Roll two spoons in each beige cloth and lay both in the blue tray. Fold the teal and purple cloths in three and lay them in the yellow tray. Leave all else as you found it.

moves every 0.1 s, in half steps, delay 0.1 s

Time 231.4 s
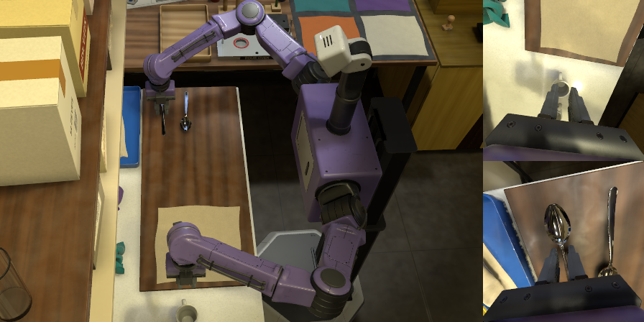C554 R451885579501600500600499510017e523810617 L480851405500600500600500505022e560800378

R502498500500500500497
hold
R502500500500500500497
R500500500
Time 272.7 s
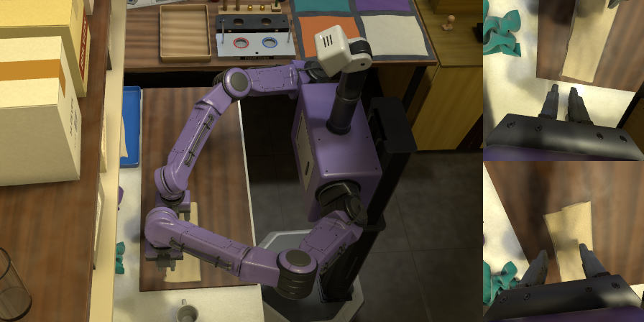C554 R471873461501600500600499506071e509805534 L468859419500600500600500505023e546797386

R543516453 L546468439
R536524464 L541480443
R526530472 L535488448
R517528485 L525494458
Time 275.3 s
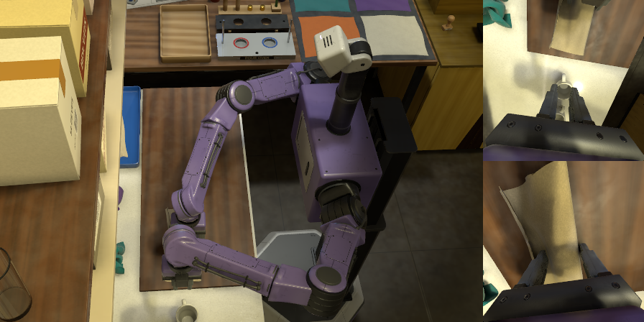C554 R479885453500600500600500506063e511809528 L478853405500600500600500505024e558799379

hold
R500500502500500500497
hold
R500500502500500500497
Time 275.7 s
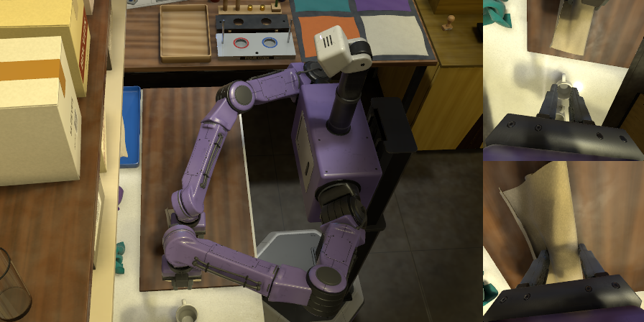C554 R479885453500600500600500506057e511809528 L478853405500600500600500505024e558799379

hold
R500500500500500500497
hold
R500500500500500500497
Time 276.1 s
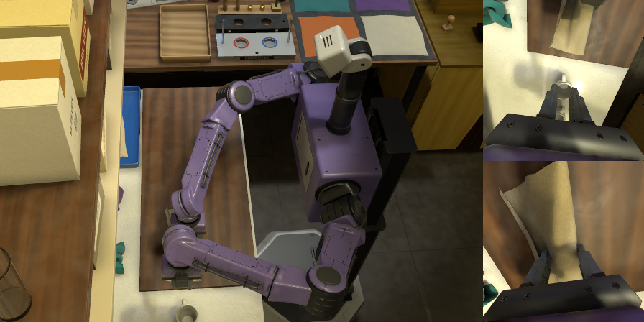C554 R479885453500600500600500506051e511809528 L478853405500600500600500505024e558799379

hold
R502500500500500500497
hold
R500500500500500500497
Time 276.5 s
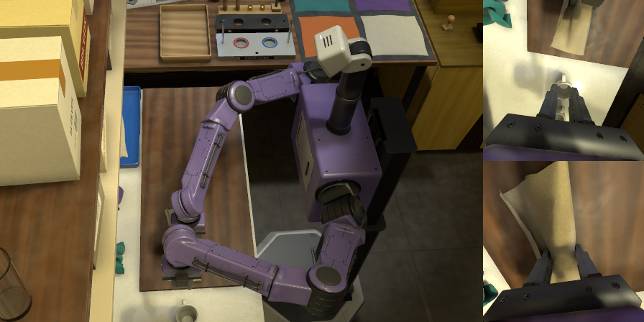C554 R480885453500600500600500506045e511809528 L478853405500600500600500505024e558799379

hold
R500500500500500500497
hold
R500500500500500500497
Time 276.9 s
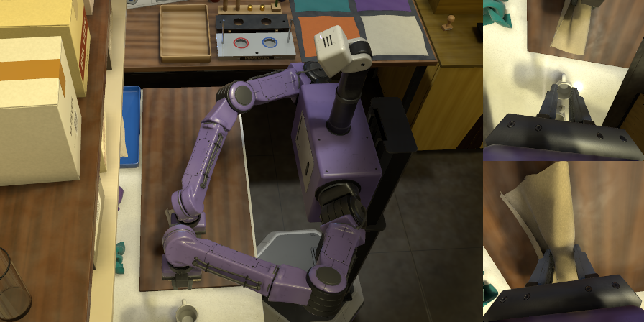C554 R479885453500600500600500506039e511809528 L478853405500600500600500505024e558799379

hold
R500500500500500500497
hold
R500500502500500500497
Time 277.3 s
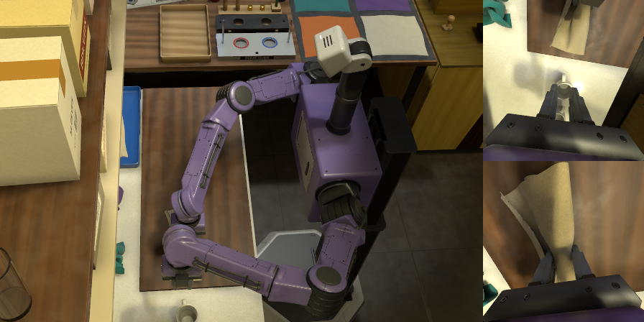C554 R479885453500600500600500506033e511809528 L478853405500600500600500505024e558799379

hold
R500500502500500500497
hold
hold
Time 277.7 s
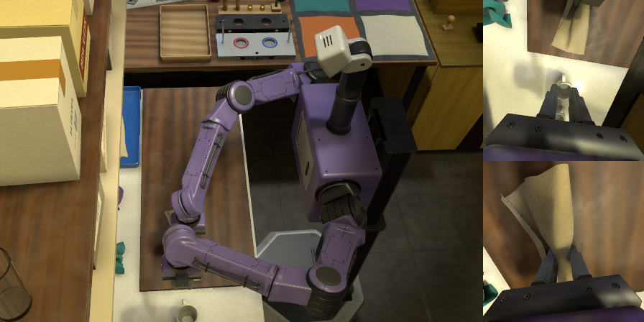C554 R479885453500600500600500506027e511809528 L478853405500600500600500505024e558799379

hold
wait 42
R500500500500500500497
hold
R500500500500500500497
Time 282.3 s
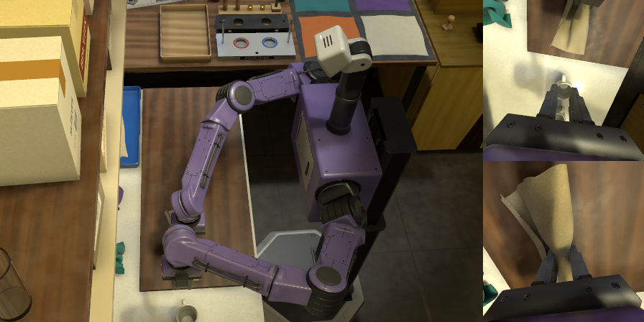C554 R479885453500600500600500506024e511809528 L478853405500600500600500505024e558799379

hold
R500500500500500500497
hold
R502500500500500500497
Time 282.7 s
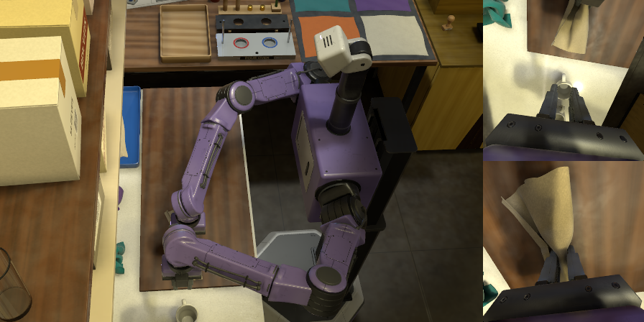C554 R479885453500600500600500506018e511809528 L478853405500600500600500505024e558799379

hold
hold
hold
R500498500500500500497
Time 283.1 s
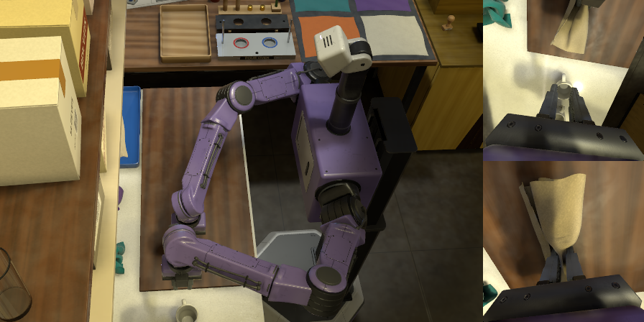C554 R480885453500600500600500506015e511809528 L478853405500600500600500505024e558799379

hold
R500500500500500500497
R500500500
R500500502500500500497
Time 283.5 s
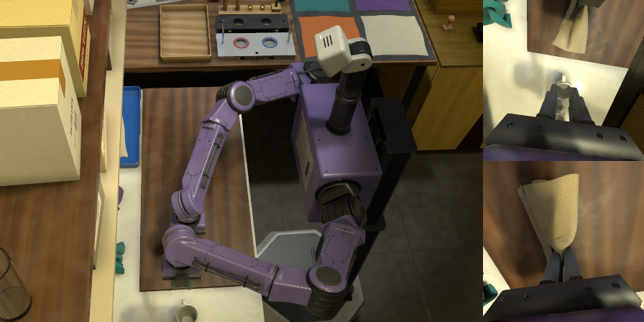C554 R480885453500600500600500506010e511809528 L478853405500600500600500505024e558799379

hold
hold
R500500500
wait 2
R500490502
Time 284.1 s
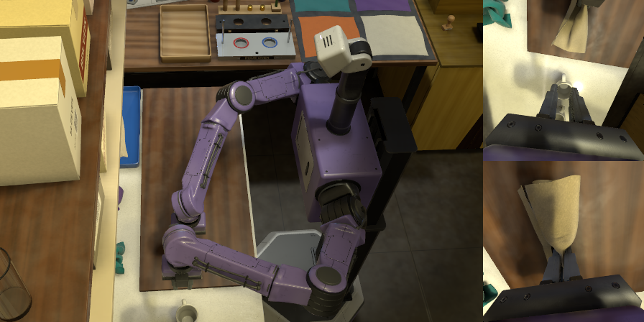C554 R480885453500600500600500506009e511809528 L478853405500600500600500505024e558799379

R498480506e495494512
R497468514
R495460524498500502500
R494456538498500504500
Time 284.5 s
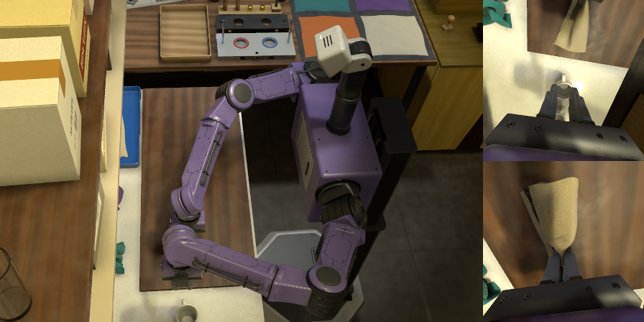C554 R479882455500600500600500506009e510807530 L478853405500600500600500505024e558799379

R493454551498500508500
R490454567500500508500
R485456579501500510500
R482460591501500510500
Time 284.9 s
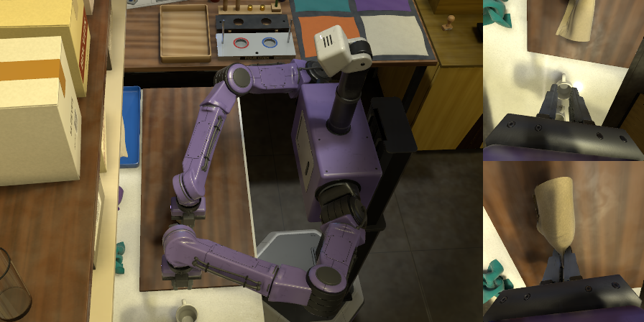C554 R478875464495600500600505506009e509799540 L478853405500600500600500505024e558799379

R480464601499500510500e494452599
R477468612500500508500e497460606
R475472620500500508500e501466612
R474476626500500508500e507468614
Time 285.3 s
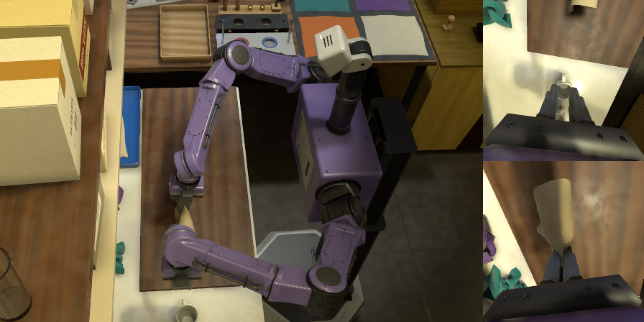C554 R474870480490599499599510506009e508792556 L478853405500600500600500505024e558799379

R472480632501500510500e513474617
R470482634501500510500e519480619
R468486638501500510500e524488621
R467488638501500510500e527496619
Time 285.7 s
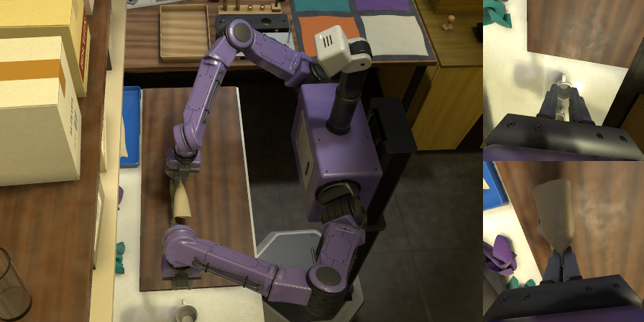C554 R469867500485599499599515506009e510788574 L478853405500600500600500505024e558799379

R465490638501500510500
R465494638501500510500
R462496637501500510500
R462500633500500508500e538524602
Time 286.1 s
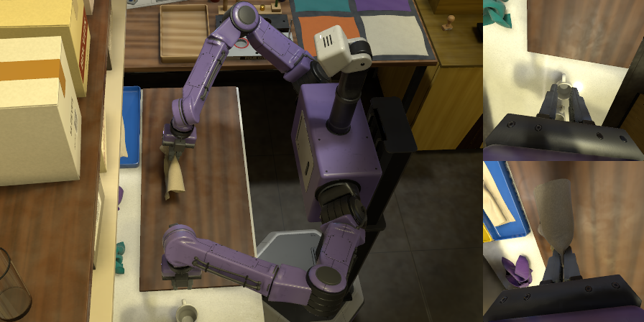C554 R464866521479598498598521506009e516789592 L478853405500600500600500505024e558799379

R460500627500502508500e538530594
R459504621501502510500e537536586
R459506615501502510500
R460506605501500510500
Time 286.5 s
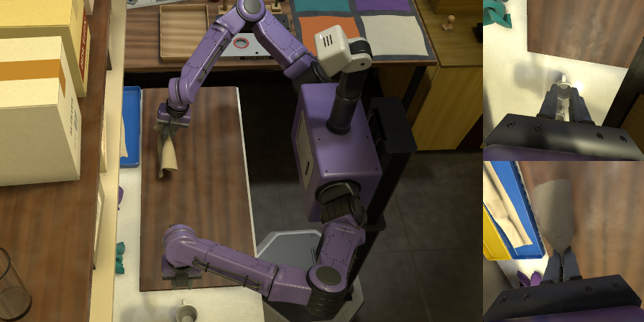C554 R457866540474597498596526505009e521794606 L478853405500600500600500505024e558799379

R462508597501500510500
R461508587499500510500
R461510579501500510500
R462510566501500510500
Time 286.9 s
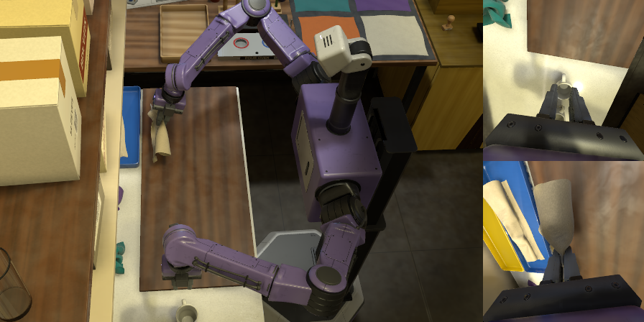C554 R451867554470595497595531505009e526798614 L478853405500600500600500505024e558799379

R465510554501500510500
R471508542501502510500
R476508532499502510500e507520516
Re505516512
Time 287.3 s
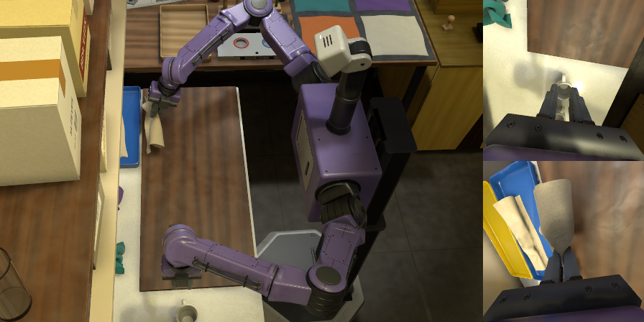C554 R446869562465594498593535505009e528801617 L478853405500600500600500505024e558799379

R491502511500500506500
hold
hold
hold
